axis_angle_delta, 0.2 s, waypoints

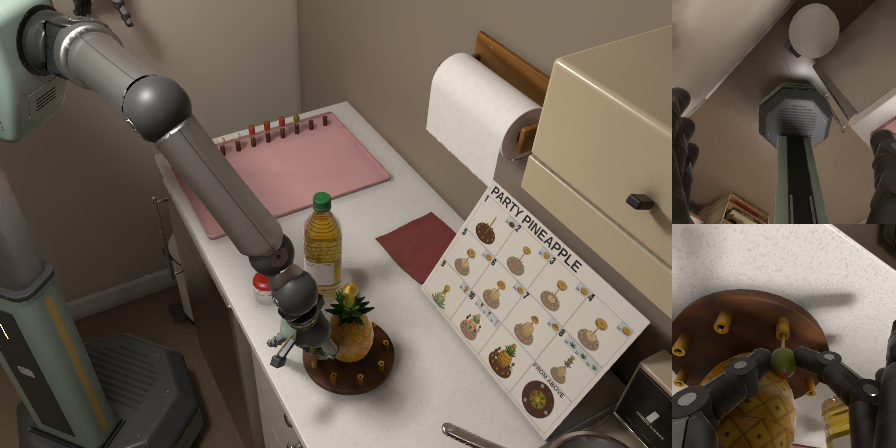R -97 -770 73, 24 -2 -97, 14 99 1, 13, tips 0 -17 144, 23 84 143, 0 13 146, -23 79 145. L 570 125 308, 0 0 -100, 0 -100 0, 126, tips 0 76 145, 23 -74 147, 0 -74 147, -23 -74 147. Base. Camera -794 -1083 1113, 68 26 -68, 36 -93 0

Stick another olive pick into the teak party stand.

right position: 0.0 0.0 -0.1; rotation: 0.08 0.81 -0.58 0.1; gripper: 0.0; thumb: 0.0 0.8 -0.3; index: 0.0 0.5 -0.3; middle: 0.0 -1.2 -0.5; ring: 0.0 0.0 0.0
left position: 0.0 0.0 0.0
base: 0.0 0.0 0.0
